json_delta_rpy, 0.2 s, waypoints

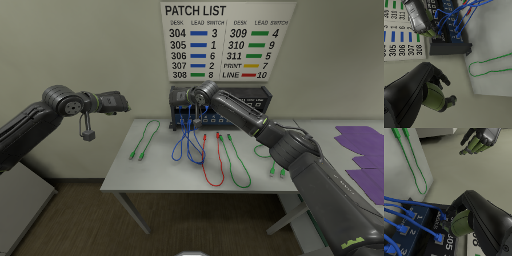R 673 56 988, 73 -1 -68, 8 99 7, 2, tips 17 34 123, 17 57 125, 6 45 63, -10 43 56, -22 42 51. L 593 298 1006, 63 32 -71, -46 89 -1, 15, tips 15 -26 124, 15 -68 125, 7 -43 74, -10 -40 66, -22 -39 59. Base. Head 0 42. Camera 106 2 1350, 75 0 -67, 0 -100 0

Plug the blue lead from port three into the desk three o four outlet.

{"right": {"position": {"x": 3.6, "y": -2.5, "z": -2.3}, "rotation": {"roll": -0.1, "pitch": 0.0, "yaw": -0.1}, "grip": 0.00, "thumb": {"thumb_x": 3.0, "thumb_y": 32.0, "thumb_z": -15.0}, "index": {"index_x": 6.0, "index_y": -31.0, "index_z": -17.0}, "middle": {"middle_x": 0.0, "middle_y": 0.0, "middle_z": 0.1}, "ring": {"ring_x": -0.1, "ring_y": 0.1, "ring_z": -0.3}, "little": {"little_x": 0.4, "little_y": 0.0, "little_z": 0.3}}, "left": {"position": {"x": 0.4, "y": 0.0, "z": -0.3}, "thumb": {"thumb_x": 0.2, "thumb_y": 0.1, "thumb_z": -0.4}, "index": {"index_x": -0.4, "index_y": 0.6, "index_z": -0.2}, "middle": {"middle_x": 0.0, "middle_y": -0.2, "middle_z": -0.4}, "ring": {"ring_x": 0.0, "ring_y": 0.1, "ring_z": 0.0}, "little": {"little_x": 0.5, "little_y": 0.1, "little_z": -0.8}}}
